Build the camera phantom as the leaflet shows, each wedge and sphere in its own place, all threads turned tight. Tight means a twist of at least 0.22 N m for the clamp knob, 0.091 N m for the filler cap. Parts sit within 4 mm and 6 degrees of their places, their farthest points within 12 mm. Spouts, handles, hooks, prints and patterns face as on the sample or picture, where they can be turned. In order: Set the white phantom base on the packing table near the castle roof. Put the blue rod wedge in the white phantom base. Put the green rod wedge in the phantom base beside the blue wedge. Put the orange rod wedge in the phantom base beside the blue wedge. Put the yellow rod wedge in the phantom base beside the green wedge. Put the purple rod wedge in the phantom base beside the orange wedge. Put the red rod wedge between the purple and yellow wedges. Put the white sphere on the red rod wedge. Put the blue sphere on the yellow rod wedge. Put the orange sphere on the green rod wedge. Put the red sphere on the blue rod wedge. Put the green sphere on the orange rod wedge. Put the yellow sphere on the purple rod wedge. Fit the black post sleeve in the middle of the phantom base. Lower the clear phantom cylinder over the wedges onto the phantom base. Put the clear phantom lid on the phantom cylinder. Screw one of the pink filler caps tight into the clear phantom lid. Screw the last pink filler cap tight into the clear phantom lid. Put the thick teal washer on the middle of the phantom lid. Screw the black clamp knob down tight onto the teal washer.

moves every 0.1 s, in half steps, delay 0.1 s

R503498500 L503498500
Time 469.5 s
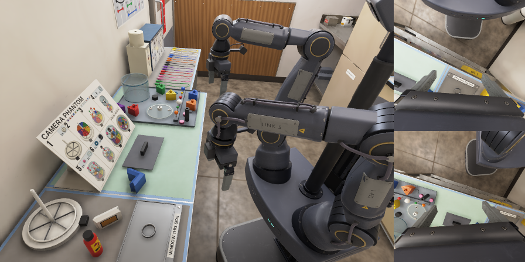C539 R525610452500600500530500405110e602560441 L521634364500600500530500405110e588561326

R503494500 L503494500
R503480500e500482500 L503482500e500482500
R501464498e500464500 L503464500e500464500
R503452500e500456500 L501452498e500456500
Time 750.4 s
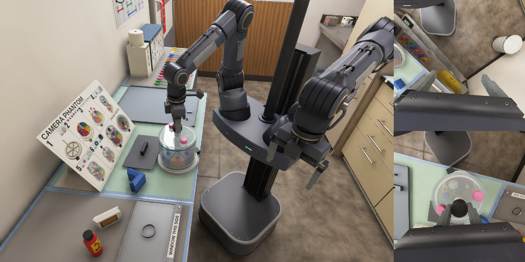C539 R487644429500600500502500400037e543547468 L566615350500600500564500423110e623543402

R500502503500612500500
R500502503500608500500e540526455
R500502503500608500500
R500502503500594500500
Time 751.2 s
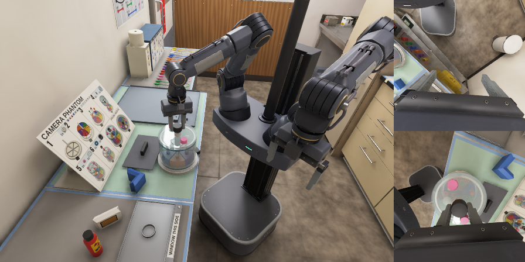C539 R487644429500600500404500471037e554555455 L566616350500600500564500423110e623543402

hold
R500500503500498500510
hold
R500498503500494500500
R500498503500470500500
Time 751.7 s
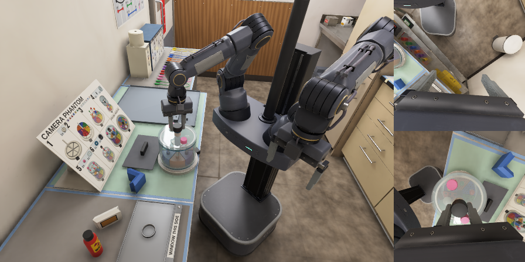C539 R487644429500600500404500471037e554555455 L566616350500600500564500423110e623543402

R500498503500440500500
R499500504500414500500e472480529
R499500504500396500500
R499498502500390500500
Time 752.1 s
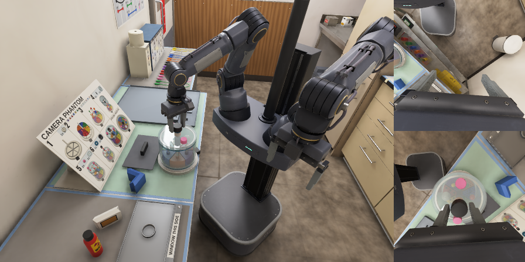C539 R487644429500600500430500428047e550552460 L566616350500600500564500423110e623543402

R499498502500390500500
R502498501500390500500e462482536
R502498501500392500500
R502500501500390500500
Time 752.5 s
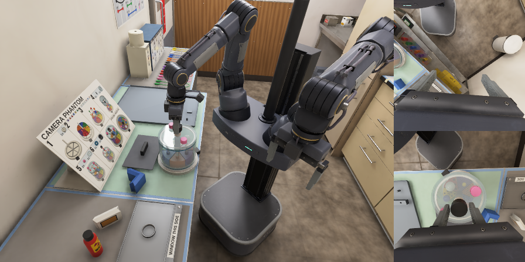C539 R486644429500600500506500400047e542547469 L566615350500600500564500423110e623543402

R502500501498388499500e464492530
R500498503500390500500
R502498501500390500500
R502498501500392500500
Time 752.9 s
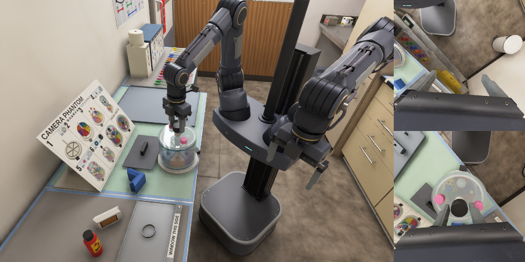C539 R486644429500600500579500438047e534545476 L566616350500600500564500423110e623543402

R500498503500390500500
R502500504500390500500e473500519
R503500502500392500500
R503498502500392500500
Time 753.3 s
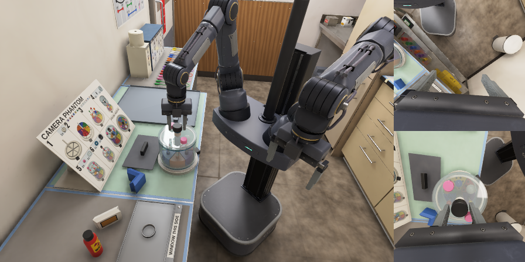C539 R487644429500600500599500517047e527544482 L566616350500600500564500423110e623543402

R500498503500390500500
R500500503500390500500
R500500503500392500500e480504513
R502498504500390500500
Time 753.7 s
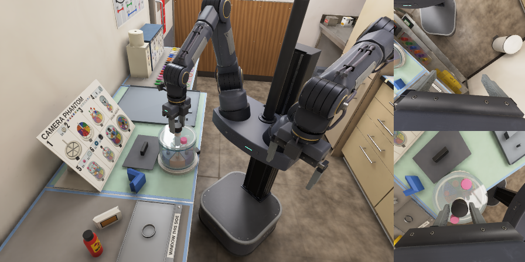C539 R487644429500600500554500584047e521545486 L566616350500600500564500423110e623543402

R503498502500390500500
R500498503500404500500
R500500503500426500460
R500500503498458499460
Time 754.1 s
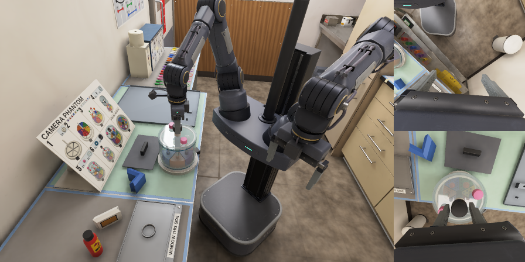C539 R487644429500600500482500598047e517546490 L566616350500600500564500423110e623543402

R502498501498486499460
R502498501
R502498501500500500463
hold
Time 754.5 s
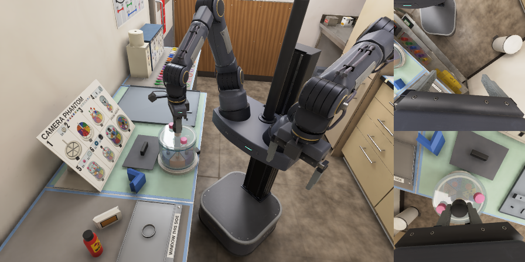C539 R487644429500600500470500595037e516546491 L566616350500600500564500423110e623543402

R502498501500506500500
R502498501500530500500
R502498501502560501500e517496488
R502500501502586501500
